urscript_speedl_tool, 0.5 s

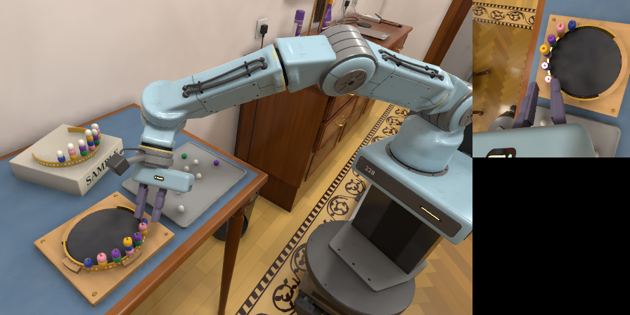R -127 434 374, -14 79 -60, -97 1 23, 20. Camera 1289, 6 61 79, 99 -10 0

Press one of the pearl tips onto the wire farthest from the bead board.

speedl(in_tool([-0.106, -0.046, -0.046, -0.40, 0.15, 0.46]), a=5)
rq_move(183)
